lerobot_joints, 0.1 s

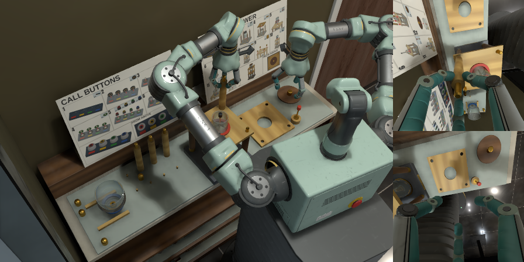R joints 108 39 -92 117 -110 112 -17, 419 -160 264, 0 0 -100, -52 -86 0, 70, tips 0 -43 147, 37 22 146, -37 21 146. L joints 115 21 -98 92 -103 110 -115, 492 72 314, 1 2 -100, -85 -52 -2, 18, tips 0 16 145, 15 -9 146, -15 -8 146. Torso joints 330. Base. Camera -392 571 1345, 56 -25 -79, -41 -91 0
{"right_j1.pos": 107.9, "right_j2.pos": 39.3, "right_j3.pos": -92.3, "right_j4.pos": 117.3, "right_j5.pos": -110.3, "right_j6.pos": 112.1, "right_j7.pos": -17.5, "right_grip.pos": 49, "right_thumb_x.pos": 0.0, "right_thumb_y.pos": -43.2, "right_thumb_z.pos": 146.7, "right_index_x.pos": 37.2, "right_index_y.pos": 21.6, "right_index_z.pos": 146.1, "right_middle_x.pos": -37.2, "right_middle_y.pos": 21.4, "right_middle_z.pos": 146.2, "left_j1.pos": 115.3, "left_j2.pos": 21.0, "left_j3.pos": -98.5, "left_j4.pos": 92.4, "left_j5.pos": -103.5, "left_j6.pos": 110.2, "left_j7.pos": -114.7, "left_grip.pos": 12, "left_thumb_x.pos": 0.0, "left_thumb_y.pos": 16.3, "left_thumb_z.pos": 145.3, "left_index_x.pos": 14.6, "left_index_y.pos": -8.5, "left_index_z.pos": 145.9, "left_middle_x.pos": -15.3, "left_middle_y.pos": -8.4, "left_middle_z.pos": 145.9, "t1.pos": 330.2, "forward.pos": 0.0, "left.pos": 0.0, "turn_left.pos": 0.0}

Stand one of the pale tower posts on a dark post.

{"right_j1.pos": 107.9, "right_j2.pos": 39.3, "right_j3.pos": -92.3, "right_j4.pos": 117.2, "right_j5.pos": -110.3, "right_j6.pos": 112.0, "right_j7.pos": -17.6, "right_grip.pos": 50, "right_thumb_x.pos": 0.0, "right_thumb_y.pos": -43.2, "right_thumb_z.pos": 146.8, "right_index_x.pos": 37.0, "right_index_y.pos": 21.4, "right_index_z.pos": 146.1, "right_middle_x.pos": -37.6, "right_middle_y.pos": 21.5, "right_middle_z.pos": 146.2, "left_j1.pos": 115.2, "left_j2.pos": 21.0, "left_j3.pos": -98.5, "left_j4.pos": 92.3, "left_j5.pos": -103.5, "left_j6.pos": 110.1, "left_j7.pos": -114.7, "left_grip.pos": 0, "left_thumb_x.pos": 0.0, "left_thumb_y.pos": 9.8, "left_thumb_z.pos": 141.8, "left_index_x.pos": 4.6, "left_index_y.pos": -3.5, "left_index_z.pos": 140.4, "left_middle_x.pos": -5.3, "left_middle_y.pos": -2.9, "left_middle_z.pos": 139.9, "t1.pos": 330.2, "forward.pos": -0.1, "left.pos": -0.1, "turn_left.pos": 0.0}
